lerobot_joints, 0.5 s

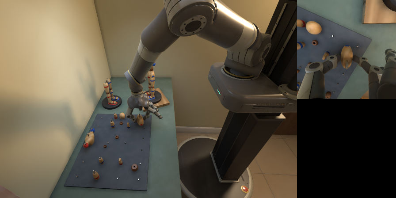R joints -38 59 -45 117 61 45 93, 519 -7 57, 0 0 -100, -96 -29 0, 31, tips 0 -28 175, 30 115 165, 0 27 177, -30 115 164. Torso joints 821. Base. Camera 432 596 692, 4 -77 -63, -100 -2 -4
{"j1.pos": -37.7, "j2.pos": 59.0, "j3.pos": -44.6, "j4.pos": 116.9, "j5.pos": 61.3, "j6.pos": 45.4, "j7.pos": 93.3, "grip.pos": 20, "thumb_x.pos": 0.0, "thumb_y.pos": -27.7, "thumb_z.pos": 175.2, "index_x.pos": 30.3, "index_y.pos": 115.0, "index_z.pos": 164.7, "middle_x.pos": 0.0, "middle_y.pos": 26.7, "middle_z.pos": 177.2, "ring_x.pos": -30.3, "ring_y.pos": 115.2, "ring_z.pos": 164.4, "t1.pos": 821.4, "forward.pos": 0.0, "left.pos": 0.0, "turn_left.pos": 0.0}

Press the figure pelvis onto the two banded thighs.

{"j1.pos": -37.9, "j2.pos": 58.6, "j3.pos": -45.1, "j4.pos": 117.0, "j5.pos": 60.5, "j6.pos": 45.8, "j7.pos": 93.7, "grip.pos": 11, "thumb_x.pos": 0.0, "thumb_y.pos": -5.0, "thumb_z.pos": 166.4, "index_x.pos": 30.3, "index_y.pos": 99.5, "index_z.pos": 174.5, "middle_x.pos": 0.0, "middle_y.pos": -6.3, "middle_z.pos": 163.2, "ring_x.pos": -30.3, "ring_y.pos": 99.6, "ring_z.pos": 174.5, "t1.pos": 821.4, "forward.pos": 0.0, "left.pos": 0.0, "turn_left.pos": 0.0}
